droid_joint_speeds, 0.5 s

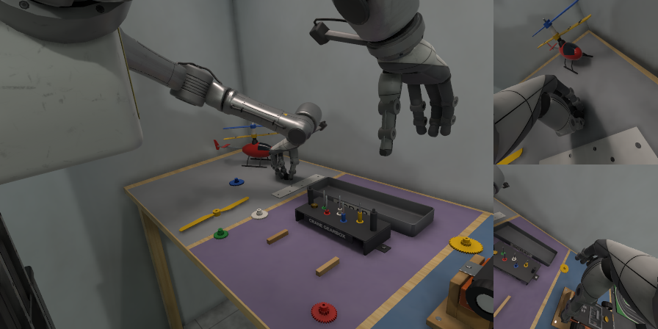R joints 58 72 -55 135 -129 82 -103, 483 -215 273, 0 0 -100, 100 0 0, 104, tips 9 -10 133, 25 112 135, 7 113 135, -11 113 131. L joints 55 34 -79 73 53 -100 156, 653 293 16, -1 -1 -100, 18 -98 0, 13, tips 16 -34 134, 27 -63 135, 7 -65 135, -11 -47 60. Torso joints 813. Base. Camera 37 -474 424, 49 80 -34, 83 -55 -12

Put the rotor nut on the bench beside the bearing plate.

[0.00, 0.00, 0.00, 0.00, 0.00, 0.00, 0.00, 0.00, 0.000, 0.000, 0.000, 0.000, 0.000, 0.000, 0.000, 0.000, 0.000, 0.000, 0.000, 0.000, 0.00, 0.00, 0.00, 0.00, 0.00, 0.00, 0.00, 0.73, -0.003, 0.016, 0.000, 0.001, -0.023, 0.002, 0.000, -0.018, 0.000, 0.001, 0.002, 0.006, 0.000, 0.000, 0.000, 0.000]
